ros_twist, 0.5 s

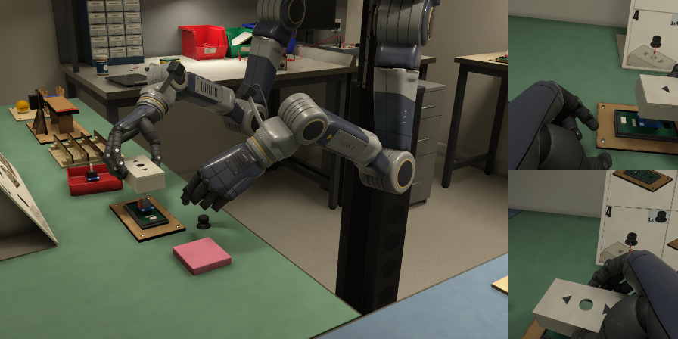R 588 51 95, 7 64 -76, 99 1 10, 48, tips 15 15 124, 21 79 125, 4 78 125, -13 77 121, -27 77 109. L 527 169 68, 22 -62 -75, -94 -34 0, 17, tips 15 -24 124, 16 -69 126, 7 -43 74, -10 -41 66, -21 -39 59. Base. Camera 884 921 435, -50 -79 -36, -84 54 1

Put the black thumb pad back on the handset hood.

right_twist: {linear: {x: 0.006, y: 0.036, z: -0.074}, angular: {x: 0.00, y: 0.00, z: 0.00}}
right_gripper: {position: 0.033}
right_thumb: {thumb_x: 0.000, thumb_y: 0.000, thumb_z: 0.000}
right_index: {index_x: 0.000, index_y: 0.000, index_z: 0.000}
right_middle: {middle_x: 0.000, middle_y: 0.000, middle_z: 0.000}
right_ring: {ring_x: 0.000, ring_y: 0.000, ring_z: 0.000}
right_little: {little_x: 0.000, little_y: 0.000, little_z: 0.000}
left_twist: {linear: {x: -0.065, y: 0.053, z: -0.021}, angular: {x: 0.01, y: -0.01, z: 0.32}}
left_gripper: {position: 0.017}
left_thumb: {thumb_x: 0.000, thumb_y: 0.000, thumb_z: 0.000}
left_index: {index_x: 0.000, index_y: 0.000, index_z: 0.000}
left_middle: {middle_x: 0.000, middle_y: 0.000, middle_z: 0.000}
left_ring: {ring_x: 0.000, ring_y: 0.000, ring_z: 0.000}
left_little: {little_x: 0.000, little_y: 0.000, little_z: 0.000}
cmd_vel: {linear: {x: 0.000, y: 0.000}, angular: {z: 0.000}}
